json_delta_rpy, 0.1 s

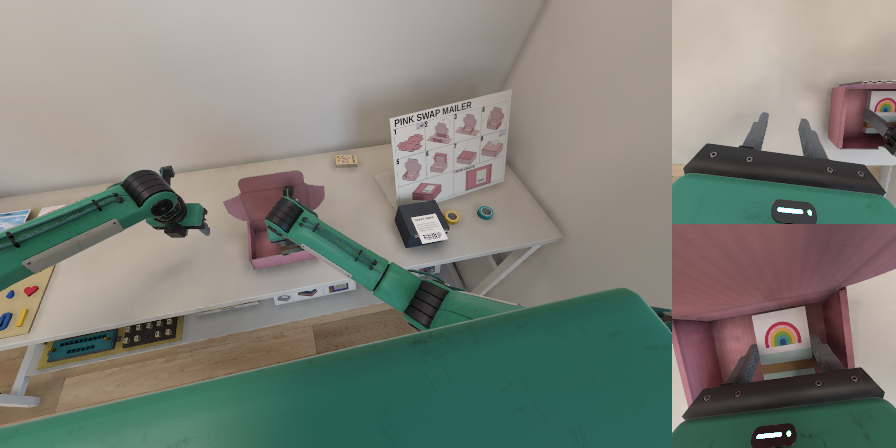R 595 19 828, 33 0 -94, 1 -100 1, 75. L 600 257 931, 24 -1 -97, -17 -99 -4, 45. Base. Head -12 55. Camera 126 -13 1548, 56 -12 -82, -21 -98 0

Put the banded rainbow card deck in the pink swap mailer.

{"right": {"position": {"x": 0.9, "y": 0.6, "z": -2.3}, "grip": 0.59}, "left": {"position": {"x": -0.2, "y": -0.3, "z": -0.1}}}
